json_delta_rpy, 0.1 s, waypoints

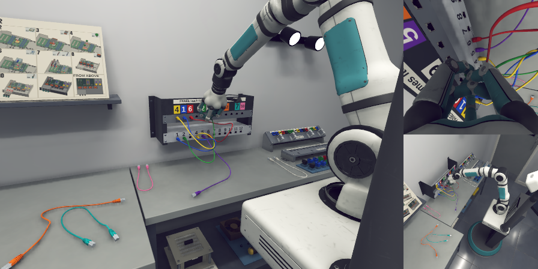R 704 21 1122, 54 -3 -84, -23 96 -18, 10, tips 0 -3 139, -14 4 115, 6 15 140, -12 17 142, 21 7 90. Base. Camera -144 447 1308, 87 -40 -27, -41 -91 2

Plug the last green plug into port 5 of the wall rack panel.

{"arm": {"position": {"x": 5.8, "y": -0.9, "z": -3.3}, "rotation": {"roll": 0.0, "pitch": -0.1, "yaw": 0.0}, "grip": 0.00, "thumb": {"thumb_x": 0.0, "thumb_y": 15.3, "thumb_z": -14.5}, "index": {"index_x": -4.7, "index_y": 2.2, "index_z": -7.6}, "middle": {"middle_x": -0.3, "middle_y": -11.1, "middle_z": -5.4}, "ring": {"ring_x": 3.2, "ring_y": -12.4, "ring_z": -6.2}, "little": {"little_x": -0.5, "little_y": -1.3, "little_z": 3.9}}, "base": {"forward": -0.1, "left": 0.0, "turn_left": 0.0}}
